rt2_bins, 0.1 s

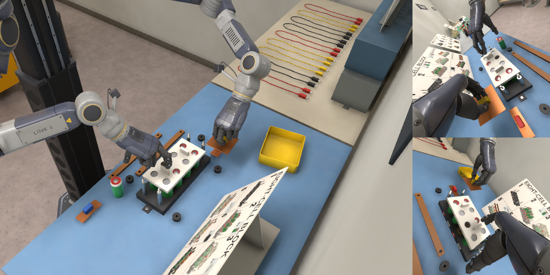R 390 -86 134, 0 1 -100, 86 51 1, 96, tips 15 -12 123, 24 106 124, 6 106 125, -10 40 66, -22 40 59. L 517 120 134, 0 0 -100, 1 100 0, 9, tips 17 -34 125, 24 -58 126, 5 -58 125, -10 -43 56, -22 -42 50. Base. Camera 829 -519 889, -34 59 -73, 83 55 5

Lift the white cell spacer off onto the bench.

0 136 141 127 128 128 103 0 128 128 128 128 128 128 128 128 128 128 128 128 128 128 128 136 140 115 128 128 128 255 128 128 128 128 128 128 128 128 128 128 128 128 128 128 128 128 128 128
